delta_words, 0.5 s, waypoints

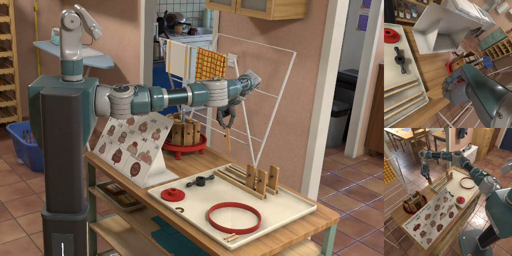R 188 698 1948, 11 99 -4, -97 12 23, 4, tips 14 36 124, 24 54 126, 6 56 125, -10 43 56, -22 42 51. Base. Camera 903, 2 35 94, 100 -5 0

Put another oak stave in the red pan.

R left 39 up 8 away 96 tipaway 1 cw 37 tipleft 1 close 4t503518493i498490496m500492496r500500500l500500500 B500500500
